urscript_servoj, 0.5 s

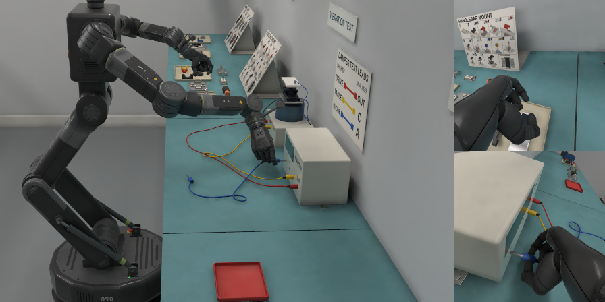R joints 55 30 -59 56 16 -83 128, 621 -399 33, 37 -3 -93, -9 -100 0, 2, tips 18 34 106, 18 58 107, 6 45 62, -10 44 56, -22 42 50. L joints 31 74 -44 131 34 -71 102, 421 305 161, 22 -30 -93, -80 -60 0, 14, tips 17 -26 106, 17 -68 108, 6 -43 74, -10 -40 66, -21 -39 59. Torso joints 343. Base. Camera 249 -2223 823, 10 92 -37, 99 -10 2
servoj([0.9608, 0.5256, -1.0334, 0.9795, 0.2838, -1.4474, 2.2368]) # right
rq_move(249) # right
set_thumb([0.018, 0.034, 0.106]) # right
set_index([0.018, 0.058, 0.107]) # right
set_middle([0.006, 0.045, 0.062]) # right
set_ring([-0.010, 0.044, 0.056]) # right
set_little([-0.022, 0.042, 0.050]) # right
servoj([0.5486, 1.2941, -0.7643, 2.2890, 0.5854, -1.2421, 1.7775]) # left
rq_move(217) # left
set_thumb([0.017, -0.026, 0.106]) # left
set_index([0.017, -0.068, 0.108]) # left
set_middle([0.006, -0.043, 0.074]) # left
set_ring([-0.010, -0.040, 0.066]) # left
set_little([-0.021, -0.039, 0.059]) # left
set_torso([0.343])
set_base([0.000, 0.000, 0.0000])

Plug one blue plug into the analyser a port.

servoj([0.9840, 0.4920, -1.0332, 0.9179, 0.2794, -1.4290, 2.2216]) # right
rq_move(255) # right
set_thumb([0.018, 0.040, 0.103]) # right
set_index([0.019, 0.051, 0.104]) # right
set_little([-0.022, 0.042, 0.051]) # right
servoj([0.5490, 1.2933, -0.7644, 2.2880, 0.5857, -1.2422, 1.7768]) # left
rq_move(216) # left
set_middle([0.006, -0.043, 0.073]) # left
set_base([0.000, 0.000, 0.0001])
